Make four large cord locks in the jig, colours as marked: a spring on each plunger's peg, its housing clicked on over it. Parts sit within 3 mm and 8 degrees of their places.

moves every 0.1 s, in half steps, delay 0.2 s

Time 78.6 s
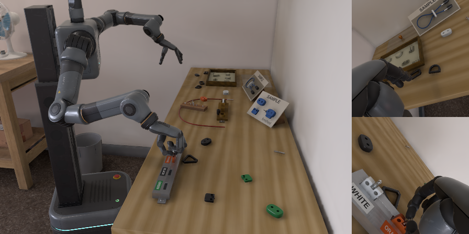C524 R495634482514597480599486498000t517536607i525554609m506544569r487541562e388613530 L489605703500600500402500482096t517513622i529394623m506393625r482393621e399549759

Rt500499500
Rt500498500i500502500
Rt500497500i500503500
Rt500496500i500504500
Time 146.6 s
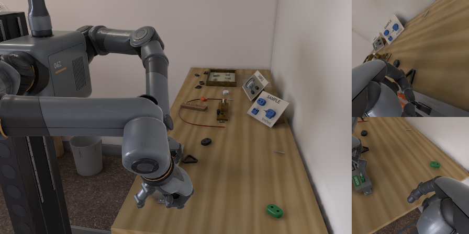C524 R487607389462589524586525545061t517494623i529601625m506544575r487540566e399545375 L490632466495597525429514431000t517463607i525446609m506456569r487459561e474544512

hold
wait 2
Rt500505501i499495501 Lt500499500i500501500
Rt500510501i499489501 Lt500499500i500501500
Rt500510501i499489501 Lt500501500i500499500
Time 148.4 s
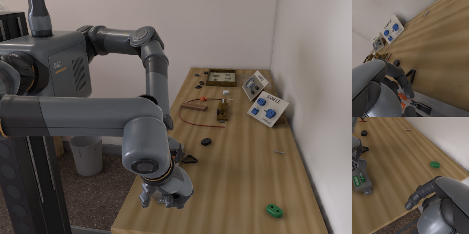C524 R487607389462589524586525545036t517511623i527582625m506544574r487540566e399545375 L490632466495597525429514431003t517468608i525440609m506456574r487460566e474544512

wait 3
R505500507499500498500 L500494500
R516502516498498497500 L500486500
R531504530495498493500 L502472503
R547508545492498489500 L507460513
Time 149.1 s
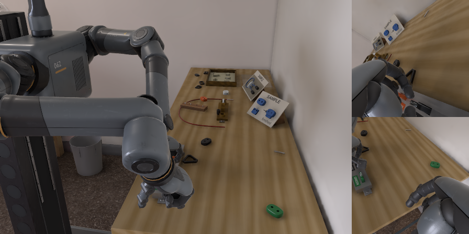C524 R488607390462590523586524545039t517508623i527584625m506544575r487540567e399546375 L490631466495597525429514431003t517468608i525440609m506456574r487460567e474543512

R557510560488496484500 L514454530
R566512571486494483500 L520454549
R569514579484494482500 L526460570
R566516583486494480500 L533470587
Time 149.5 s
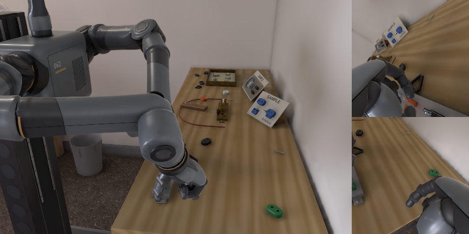C524 R499609400470594516586520546039t517508623i527584625m506544575r487540567e406550376 L492623470495597525429514431003t517468608i525440609m506456574r487460567e477535519

R562516586486494480500e548516515 L537480596
R556516588485494479500 L538486601
R551516592485494479500 L536490602
R546516595485494479500 L536490602
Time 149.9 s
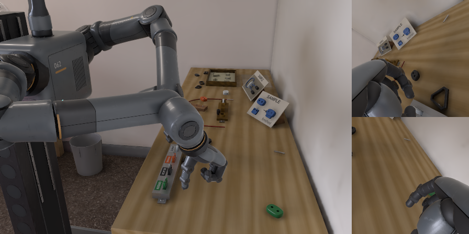C524 R514613418483598504586513549039t517508623i527584625m506544575r487540567e417554380 L499617489495597524429514431003t517468608i525440609m506456574r487460567e482526537

R543512597485494479500 L536488599
R536512599485496479500 L536486599
R529508602484496477500 L535484600
R523506604484494477500 L535482600
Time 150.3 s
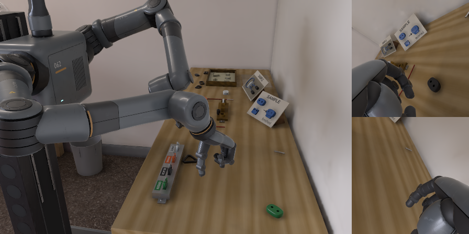C524 R524616438498600492585506552039t517508623i527584625m506544575r487540567e428560386 L508614512495597524429514431003t517468608i525440609m506456574r487460567e481521557

R518504605483494480500e550520543 L536480599
R512504607483494480500 L536480599
R507504606485494479500 L536482599
R500506606486494480500 L536482599
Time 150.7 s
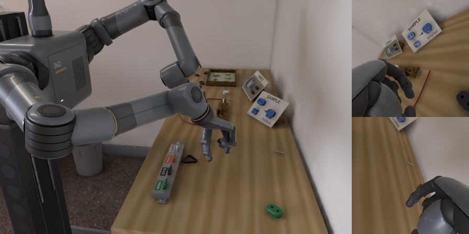C524 R529617461514597480583499556039t517508623i527584625m506544575r487540567e439565395 L516610533495597524429514431003t517468608i525440609m506456574r487460567e476517576

R495506607486494480500 L535482593500500500500
R492510606486492480500 L530484587
R487516605486494483500 L526486570
R483522603486494483500e535520576 L518490549e479496525
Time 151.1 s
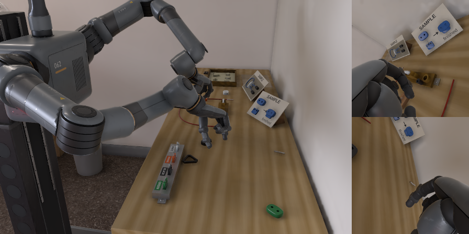C524 R530618484529591471580494560039t517508623i527584625m506544575r487540567e449572409 L524607555495597524429513431003t517468608i525440609m506456574r487460567e467516591

R480530600487494482500e529520578 L510494527
R477536595488494484500e521526581
R473538590490496485500e515524580 L500498500
R475538582491496487500
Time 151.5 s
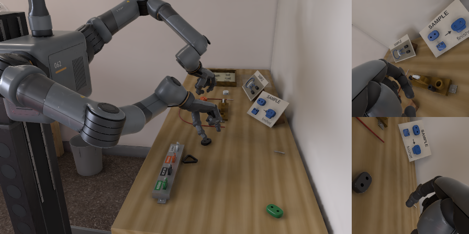C524 R526623507542583464576490565039t517508623i527584625m506544575r487540567e455577427 L527605564495597524429514431003t517468608i525440609m506456574r487460567e464516595

R480534566492496489500 L500500500
R485524545495496493500
R491514526498498497500
hold
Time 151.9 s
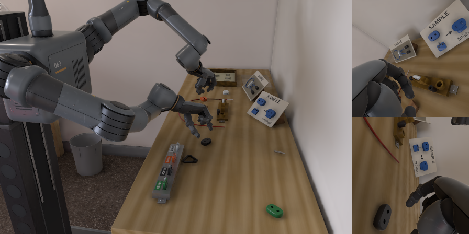C524 R522630523550576459573488568039t517508623i527584625m506544575r487540567e456581440 L527605564495597524429514431003t517468608i525440609m506456574r487460567e464516595

R498500501
hold
R500500500
R502504499t500502500i500499500
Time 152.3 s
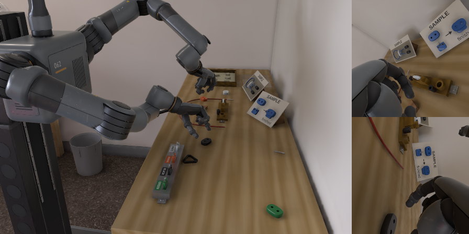C524 R521632525551575459572488568039t517508623i527584625m506544575r487540567e456581442 L527605564495597524429514431003t517468608i525440609m506456574r487460567e464516595

R503510498t500506500i500495500m500500499r500500499
R504516495500498500500t500503500i500498500m500500501r500500499
R507522493t500503500i500497500m500500499
R509526491t500507500i499492499m500500498r500500498
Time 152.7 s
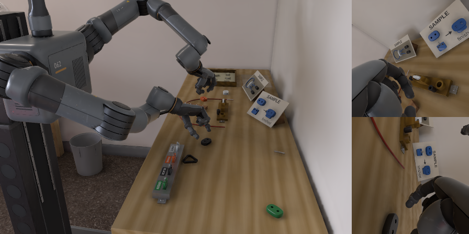C524 R522634525551576459572488568034t517512623i527581625m506544575r487540566e456582441 L527605564495597524429514431003t517468608i525440609m506456574r487460567e464516595

R508524494t500500501i500498500m500501500r500500501
R507518495t500498500i500502500m500500501r500500501
R507514495
R504510495
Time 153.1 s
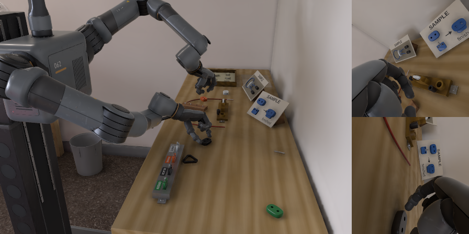C524 R523639523552575460572488569031t517514624i526578625m506544574r487540566e455584442 L527605564495597524429514431003t517468608i525440609m506456574r487460567e464516595

R500506497
R502504499
R502504499
hold
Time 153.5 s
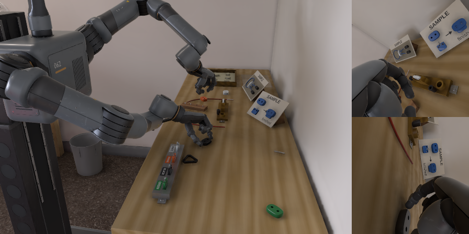C524 R524640523552576459572488569033t516512623i527580625m506544575r487540567e455584442 L527605564495597524429514431003t517468608i525440609m506456574r487460567e464516595

hold
R502504496500500500500t501505500i499495500
hold
hold
R502502499t502505500i500495500
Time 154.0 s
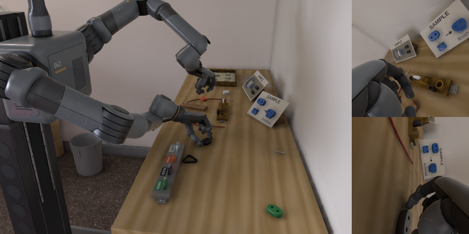C524 R524640523551575459572488569030t515514623i526577625m506544575r487540567e455584442 L527605564495597524429514431003t517468608i525440609m506456574r487460567e464516595

hold
Ri499495500
Ri500496499
Rt502509499i500492498m500500497r500500497
Rt502513498i499488497
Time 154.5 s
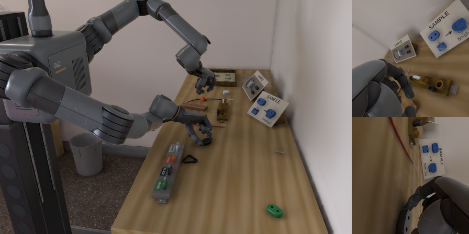C524 R524640523552575459572488569026t516516623i526574625m506544575r487540567e455584442 L527605564495597524429514431003t517468608i525440609m506456574r487460567e464516595

Ri499489498m500500497r500500497
Rt502514498i499488498m500500497r500500497
Rm500500497r500500497
Rm500500497r500500497
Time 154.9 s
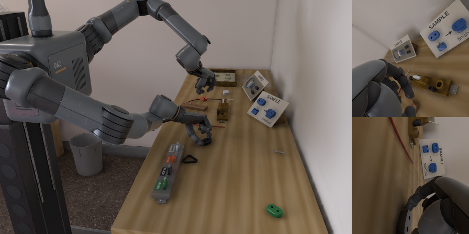C524 R524640523552575459572488569025t515517623i526573625m506544571r487540563e455584442 L527605564495597524429514431003t517468608i525440609m506456574r487460567e464516595

Rm500500497r500500497
hold
R502496499m500500497r500501497
R500486497
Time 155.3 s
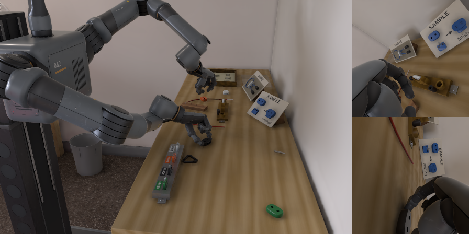C524 R524640523552575460572488569025t515517623i526573625m506544567r487540559e455584441 L527605564495597524429514431003t517468608i525440609m506456574r487460567e464516595

R499470491502498506500m500500497e507482483
R494456485505496511500m500501498r500501499e508472467
R489448474509496516500e505472452
R483446463512494523500e500470438
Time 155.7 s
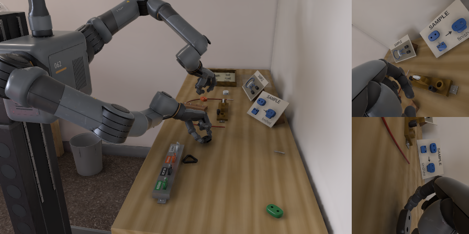C524 R524635521549578462571490570025t515518623i526573625m506544564r487542557e456581437 L527605564495597524429514431003t517468608i525440609m506456574r487460567e464516595

R481450457514492530500e496468432
R479458454516490533500e490468431
R478468452514490534500
R480476451514490534500
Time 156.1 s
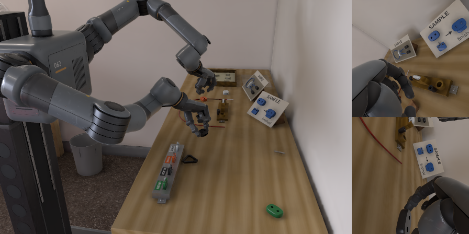C524 R519625512534590473568497573025t515518623i526573625m506545564r486542557e455575423 L527605564495597524429514431003t517468608i525440609m506456574r487460567e464516595

R481484452516490533500
R481490452516490533500
R480494451514492534500
R478498452516492536500
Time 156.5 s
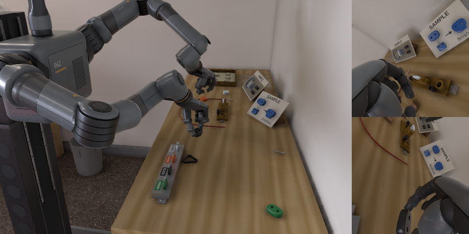C524 R514621502512598485562504578025t515518623i526573625m506545564r486542557e450570411 L527605564495597524429514431003t517468608i525440609m506456574r487460567e464516595

R479500454516490536500
R481500452516490533500
R481500452516490533500
R479502454514490534500
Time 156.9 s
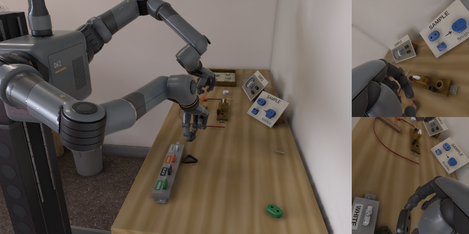C524 R509621492487599497555510583025t515518623i526573625m506545564r486542557e446568403 L527605564495597524429514431003t517468608i525440609m506456574r487460567e464516595

R479504454514490534500
R479506454516492536500
R479506454516490536500
R479508454516490533500
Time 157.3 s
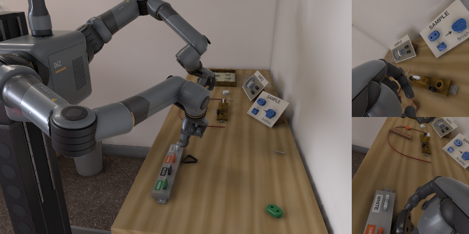C524 R503621482463593507546512588025t515518623i526573625m506545564r486542557e443569400 L527605564495597524429514431003t517468608i525440609m506456574r487460567e464516595

R479510456516490533500
R477512455514490534500
R479514456513490532500
R482514461514492530500e505510511
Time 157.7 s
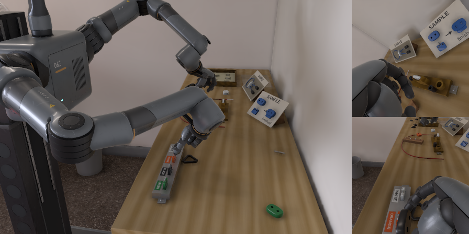C524 R498623472441579513537512592025t515518623i526573625m506545564r486542557e442573401 L527605564495597524429514431003t517468608i525440609m506456574r487460567e464516595

R485514469510494525500
R489510478507494517500
R493506487503496510500
hold
